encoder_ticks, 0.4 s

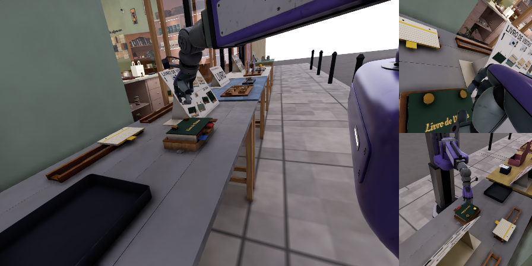R joints 18 84 13 -8 -49 14, 620 -192 951, -1 1 -100, 88 -48 -1, 18, tips 17 22 104, 17 73 105, 6 36 87, -9 32 78, -18 32 70. Torso joints 700. Base. Camera 176 306 1107, 57 -73 -39, -81 -57 -12
2256,3009,13,1960,1494,2203,18,17,22,104,17,73,105,6,36,87,-9,32,78,-18,32,70,700,0,0,2048

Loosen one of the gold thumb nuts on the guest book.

2141,2991,54,1651,1270,2866,17,17,22,104,17,73,105,6,36,87,-9,32,78,-18,33,70,700,0,0,2048
